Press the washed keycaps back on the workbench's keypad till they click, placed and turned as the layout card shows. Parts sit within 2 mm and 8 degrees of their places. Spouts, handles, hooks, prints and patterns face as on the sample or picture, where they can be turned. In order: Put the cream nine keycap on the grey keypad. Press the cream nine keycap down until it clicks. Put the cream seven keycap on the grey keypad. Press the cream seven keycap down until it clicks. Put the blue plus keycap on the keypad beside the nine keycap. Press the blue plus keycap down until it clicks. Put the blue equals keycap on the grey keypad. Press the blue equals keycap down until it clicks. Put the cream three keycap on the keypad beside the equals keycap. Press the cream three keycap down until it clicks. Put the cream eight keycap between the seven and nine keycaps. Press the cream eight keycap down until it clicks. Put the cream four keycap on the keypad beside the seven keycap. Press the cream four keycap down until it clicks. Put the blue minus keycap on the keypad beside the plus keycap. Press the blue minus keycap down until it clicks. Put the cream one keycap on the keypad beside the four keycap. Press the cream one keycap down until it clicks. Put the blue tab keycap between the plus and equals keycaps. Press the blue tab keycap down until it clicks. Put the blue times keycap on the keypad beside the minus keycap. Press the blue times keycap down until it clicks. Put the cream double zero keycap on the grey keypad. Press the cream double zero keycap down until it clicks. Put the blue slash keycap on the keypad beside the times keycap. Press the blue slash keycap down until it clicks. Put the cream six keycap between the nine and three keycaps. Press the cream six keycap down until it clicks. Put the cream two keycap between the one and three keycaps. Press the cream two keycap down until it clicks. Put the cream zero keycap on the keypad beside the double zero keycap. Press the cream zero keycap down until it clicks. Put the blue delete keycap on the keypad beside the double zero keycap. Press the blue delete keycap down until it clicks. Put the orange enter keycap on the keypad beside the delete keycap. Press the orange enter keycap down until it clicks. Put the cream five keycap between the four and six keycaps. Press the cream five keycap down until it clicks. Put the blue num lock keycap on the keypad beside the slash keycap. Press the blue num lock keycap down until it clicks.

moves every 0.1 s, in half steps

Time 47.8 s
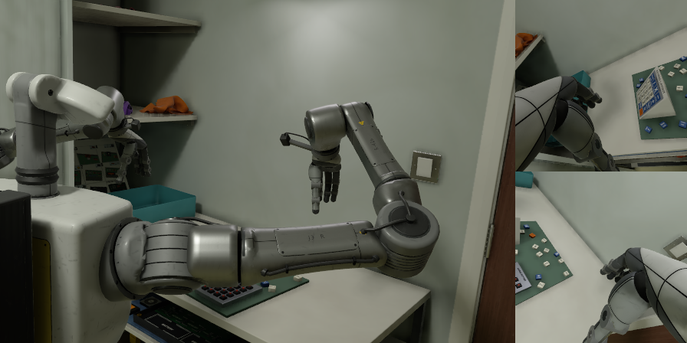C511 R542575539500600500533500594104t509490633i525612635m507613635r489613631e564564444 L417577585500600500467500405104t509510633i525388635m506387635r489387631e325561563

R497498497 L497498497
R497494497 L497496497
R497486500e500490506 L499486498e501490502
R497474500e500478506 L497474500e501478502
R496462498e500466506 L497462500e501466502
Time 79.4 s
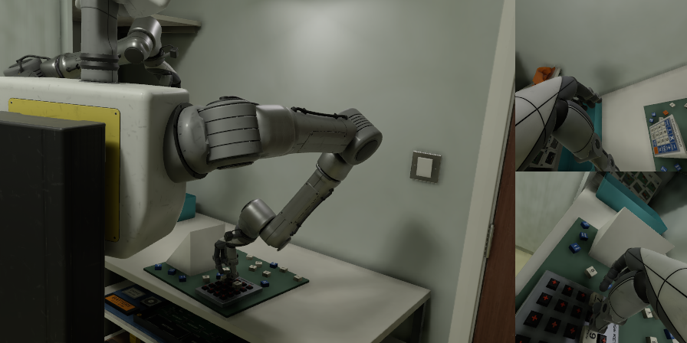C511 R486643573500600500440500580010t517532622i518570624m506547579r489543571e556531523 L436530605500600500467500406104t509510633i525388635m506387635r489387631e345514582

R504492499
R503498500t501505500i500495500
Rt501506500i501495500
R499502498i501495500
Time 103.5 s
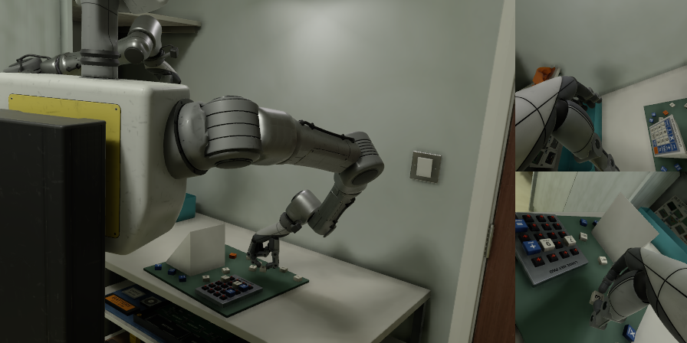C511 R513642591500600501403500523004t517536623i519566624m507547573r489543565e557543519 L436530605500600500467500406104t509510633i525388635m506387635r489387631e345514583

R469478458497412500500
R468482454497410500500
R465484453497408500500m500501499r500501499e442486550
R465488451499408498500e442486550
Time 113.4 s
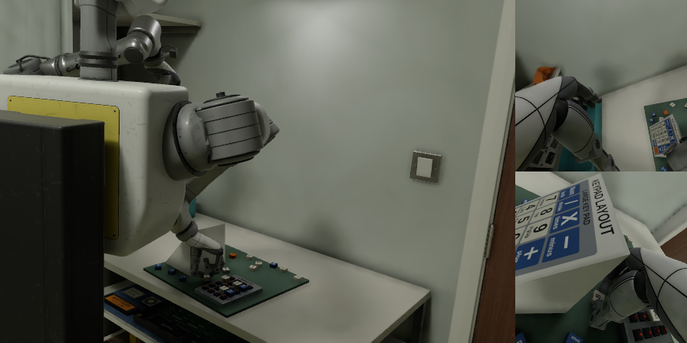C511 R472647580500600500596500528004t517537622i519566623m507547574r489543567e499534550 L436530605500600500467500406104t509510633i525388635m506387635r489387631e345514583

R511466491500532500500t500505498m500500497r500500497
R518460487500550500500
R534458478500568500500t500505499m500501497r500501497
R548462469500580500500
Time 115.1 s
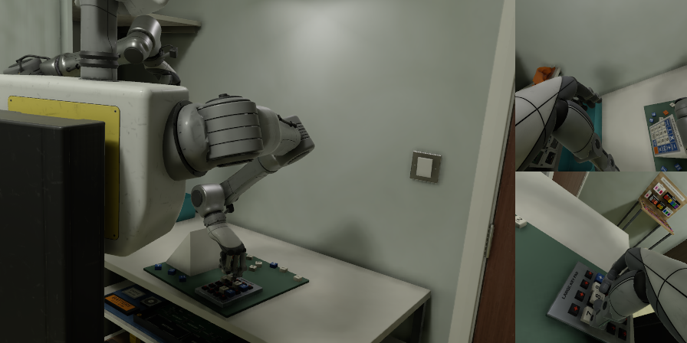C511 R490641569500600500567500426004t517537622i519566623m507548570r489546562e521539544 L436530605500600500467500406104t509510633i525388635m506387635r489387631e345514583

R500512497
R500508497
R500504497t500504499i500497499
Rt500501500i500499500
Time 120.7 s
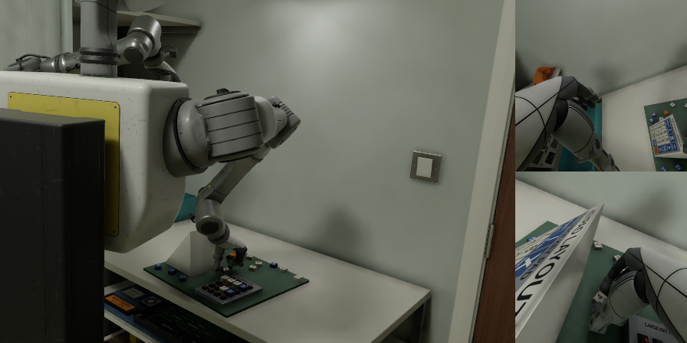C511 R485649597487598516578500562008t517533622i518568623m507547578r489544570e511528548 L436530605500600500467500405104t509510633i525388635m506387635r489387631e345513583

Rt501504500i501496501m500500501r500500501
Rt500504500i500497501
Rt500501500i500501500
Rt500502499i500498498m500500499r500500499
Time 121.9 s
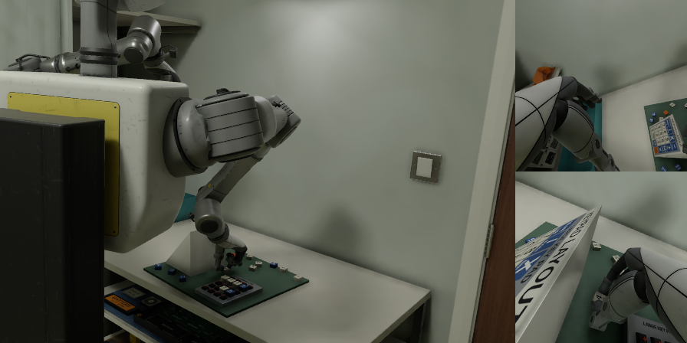C511 R485648597488598517580500560005t517535622i518565624m507547572r489544564e511528548 L436530605500600500467500406104t509510633i525388635m506387635r489387631e345513583

R499474480500534500500t501506498i501496498m500501497r500501498
R495470470501550502500
R493466456500568500500
R493466446500582500500
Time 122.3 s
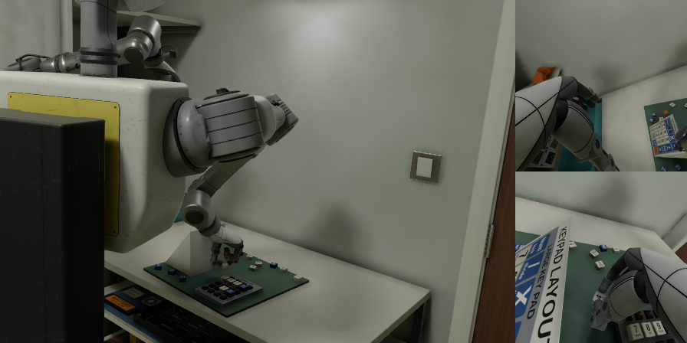C511 R484641590495598520597500525005t517536622i519566623m507548570r489545562e510527548 L436530605500600500467500406104t509510633i525388635m506387635r489387631e345513583

R490470437500590500500
R491476431498594501500
R491484431498594501500
R493492434497590500500
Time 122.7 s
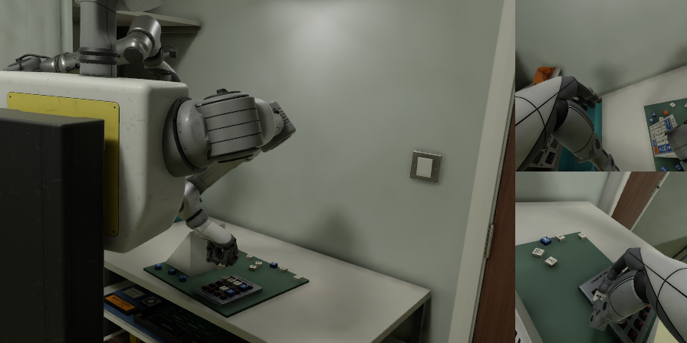C511 R483637579506598521595501469005t517536622i519566623m507548569r489545562e509531548 L436530605500600500467500406104t509510633i525388635m506387635r489387631e345513583

R493500443497578500500
R494506453500564500500
R497512469500546500500
R499514480500528500500
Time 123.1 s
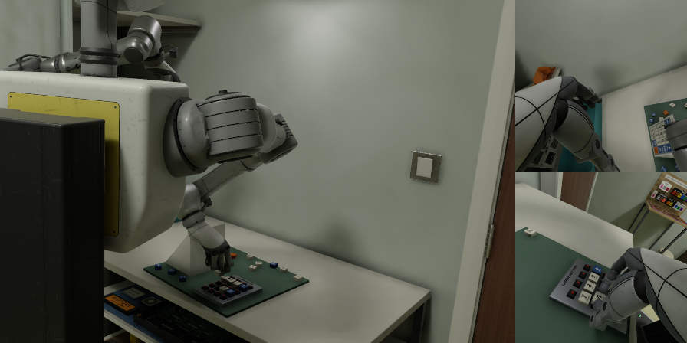C511 R482639569515598515570500428005t517536622i519566623m507548569r489545562e511538547 L436530605500600500467500406104t509510633i525388635m506387635r489387631e345513583

R501512489498514501500
R500504494
hold
hold
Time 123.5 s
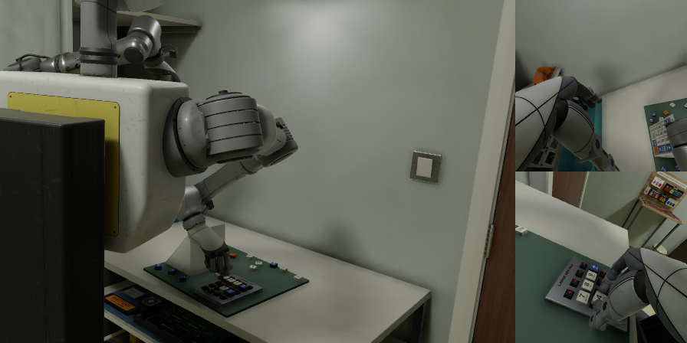C511 R482640569515598514567500426005t517536622i519566623m507548569r489545562e511540546 L436530605500600500467500406104t509510633i525388635m506387635r489387631e345513583

R502504499500492500500
R502510499500484500500
R502514499500486500500
R500512497
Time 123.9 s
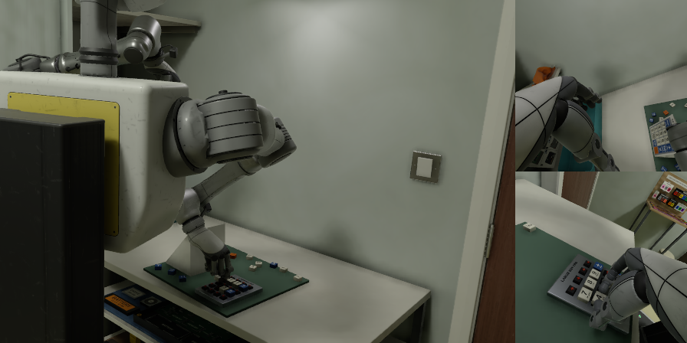C511 R482642569514598514572500431005t517536622i519566623m507548569r489545562e510541546 L436530605500600500467500406104t509510633i525388635m506387635r489387631e345513583

R500510497
R500506497t500503499i500496499r500501500
Rt500501500i500499500
Rt500499500i500501500r500499500
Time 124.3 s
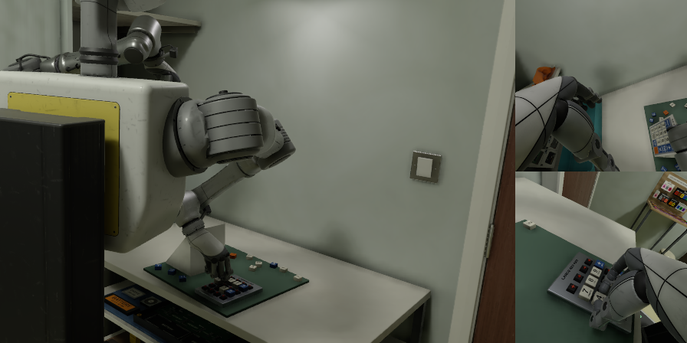C511 R482644569514598515572500431005t517536622i518566624m507548569r489546562e510542546 L436530605500600500467500406104t509510633i525388635m506387635r489387631e345513583

Rr500499500
Rt500498500i500502500
Rt500497500i500503500m500499504r500499504
Rm500499507r500499506
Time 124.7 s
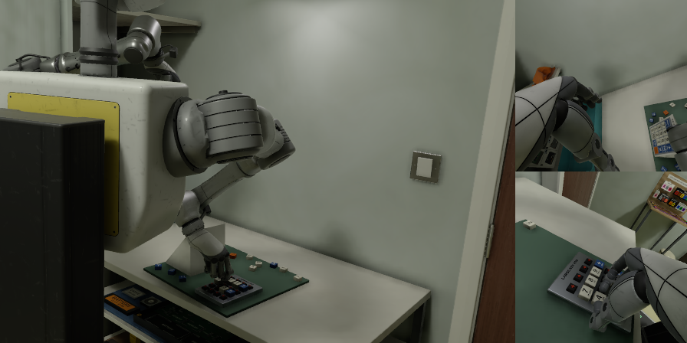C511 R482644569514598515572500431008t517534622i519568624m507548572r489544565e510542546 L436530605500600500467500406104t509510633i525388635m506387635r489387631e345513583

Rm500499508r500499506
Rt500499500m500500506r500500505
Ri499500500
R502496499m499500502
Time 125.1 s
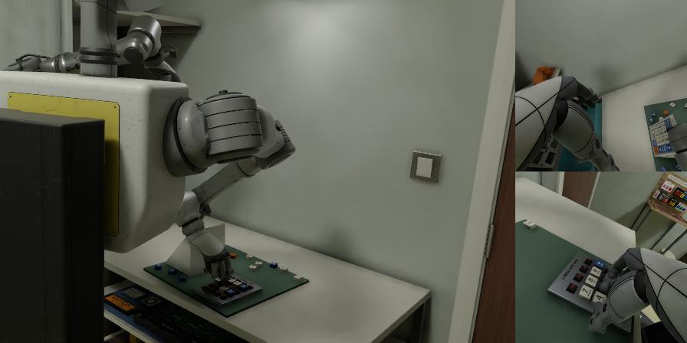C511 R482643569514598515572500431010t517532622i518569624m507547579r489544571e510542546 L436530605500600500467500406104t509510633i525388635m506387635r489387631e345513583

R502492499r500500501
R502488496t500501500i500498500
R500490494494500505500t501505500i501495500m500500501
R499494493488500513500
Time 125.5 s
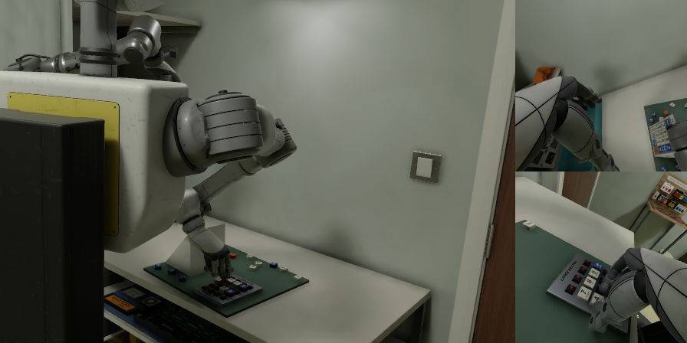C511 R481642568512599512572500431006t517535622i519567624m506547580r489543571e510541546 L436530605500600500467500406104t509510633i525388635m506387635r489387631e345513583

R502498496486500515500t501505500i501495500
R504500499488500513500t501505500i500495500
R503500500486500512500i500495500
R502502499486500512500t501505500i500495500
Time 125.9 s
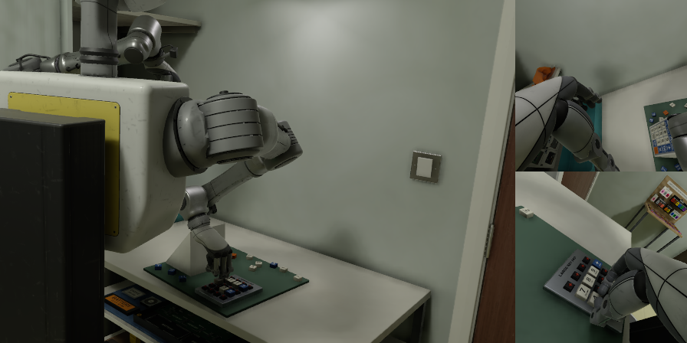C511 R481642568502600502572500431000t518540622i519561624m507547580r489543571e514542545 L436530605500600500467500406104t509510633i525388635m506387635r489387631e345513583

R503510497t501504500i501495500
R503516497t501504500i501495499
R502518499t500501500i500498500
R500524500t500503499i500496499m500500498r500500498
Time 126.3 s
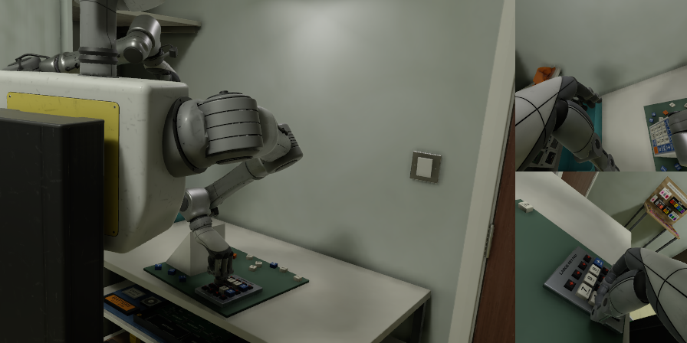C511 R481644568501600500572500431000t519544621i520557622m507547580r489543571e514544545 L436530604500600500467500406104t509510633i525388635m506387635r489387631e345513583

R499526498t500503499i500497499m500500496r500500497
R500528497r500500497
R502526496m500500497r500500497
Rt500503501m500500497r500500497
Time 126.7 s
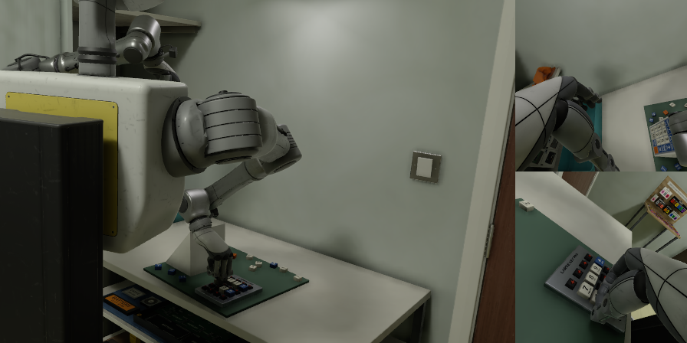C511 R481644568501600501572500431000t519544620i520556620m507547576r489544567e514545545 L436530604500600500467500406104t509510633i525388635m506387635r489387631e345514583

R500524497498500501500
Rt500503501m500500497r500500497
hold
R500520497i500498502m500500498r500501498
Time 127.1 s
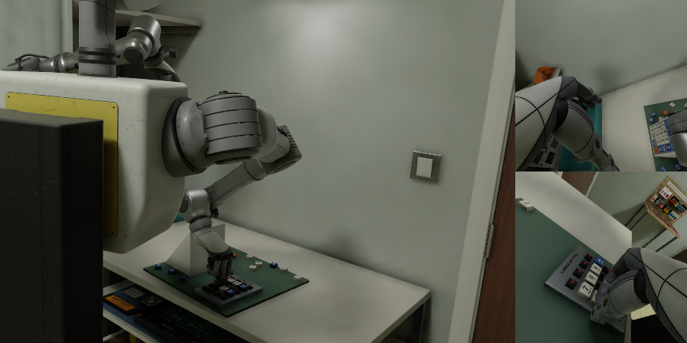C511 R481644568501600500572500431000t519544620i520556620m507547573r490544564e514545545 L436530604500600500467500406104t509510633i525388635m506387635r489387631e345514583

R500504497t499499502i499502503m500500501r500500501
R500486497t498491502i498510503m500500502r500500505
R496478498498494501500t498486502i498515503m500498505r500499506
R489474499500488500500t498488501i498514502r500500506
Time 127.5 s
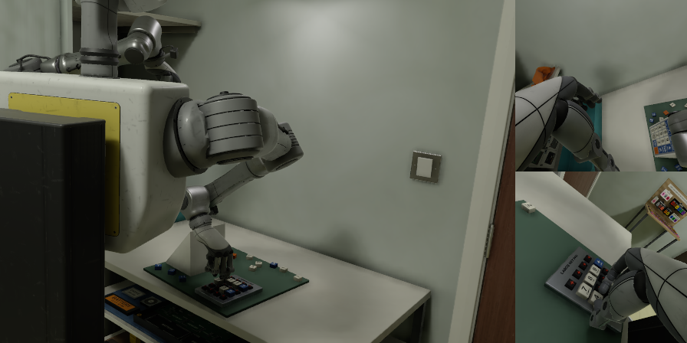C511 R481642569500600500574500433006t517534622i518568623m507546576r490543569e515543545 L436531605500600500467500405104t509510633i525388635m506387635r489387631e345514583

R474476504500474500500m500499504
R458482510500458500500i500502500m500502504
R442492518500442500500m500502503
R430504523500430500500
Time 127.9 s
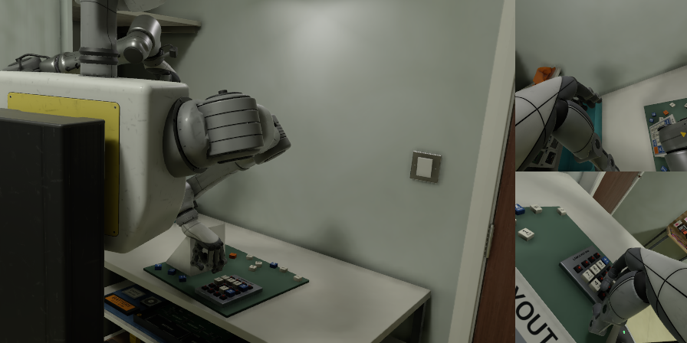C511 R471639572500600499592500460013t516530622i518572624m507547580r490544571e507539548 L436530605500600500467500405104t509510633i525388635m506387635r489387631e345513583

R426512527502426499500
R429518525503426500500
R440522520501434502500
R455526512501446502500
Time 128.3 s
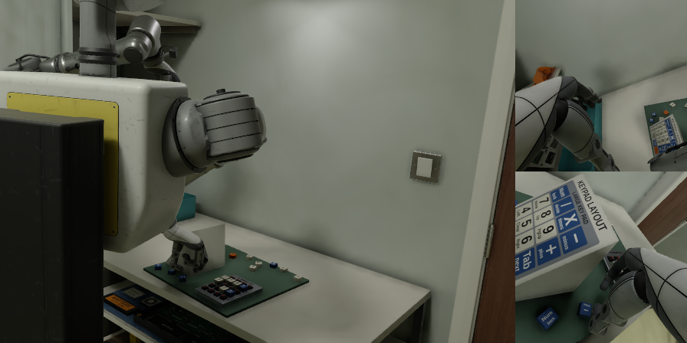C511 R459643577500600499600500503013t516530622i518572624m507547580r490544571e492538549 L436530605500600500467500405104t509510633i525388635m506387635r489387631e345513583

R472524508501464502500
R484522503501478502500
R496512501501490502500
R499504498
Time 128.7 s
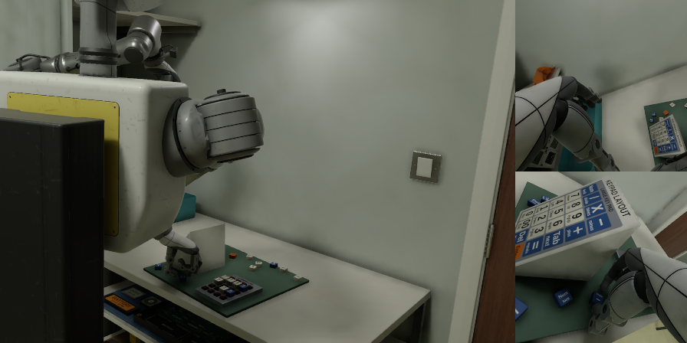C511 R455647578500600500598500522013t516530622i518572624m507547580r490544571e488540549 L436530605500600500467500406104t509510633i525388635m506387635r489387631e345513583

hold
hold
R502502496t500501500i500499500
R503506497500502500500t500504499i500496499m500500498r500500498
R503506497t500501500i500498500m499500500r499500500
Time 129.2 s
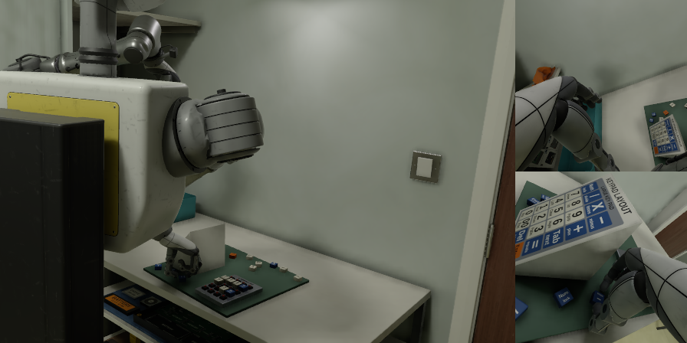C511 R455648578500600500598500522012t516531622i518571624m507547580r490544571e488540549 L436530605500600500467500406104t509510633i525388635m506387635r489387631e345513583

R500502497500502500500t500504500i500496500
Rt501504500i501496500m500500501r500500501
Ri501495500
Rt501505500i501495500
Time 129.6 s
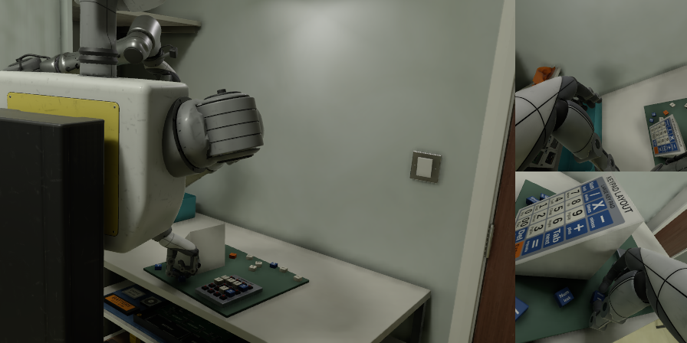C511 R454649578500600500598500521005t517535622i519566624m507547580r489544571e487541549 L436530605500600500467500406104t509510633i525388635m506387635r489387631e345513583

R503498497t500501500i500499500
Rt500503499i500497498m500500499r500500499
Rt500504498i500496497m500500496r500500497
R502490496500506500500t500505499i500495498
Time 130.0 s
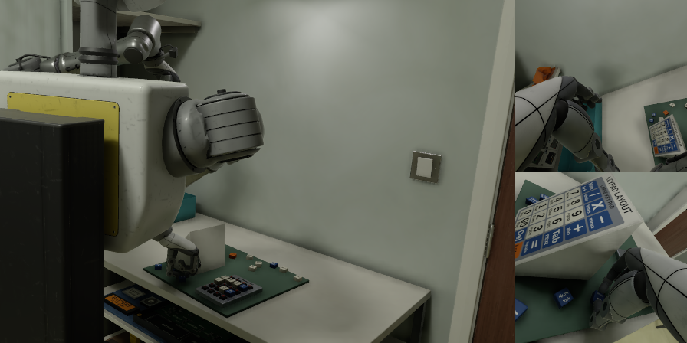C511 R455648578500600500598500521005t517535622i519565623m507547578r489544569e488541549 L436530605500600500467500406104t509510633i525388635m506387635r489387631e345513583

R505482493502514499500m500500496r500500497
R511474488502530499500m500500497r500500497
R517472480500544500500m500500497r500500497
R529472472500562500500t500505498m500500497r500500497
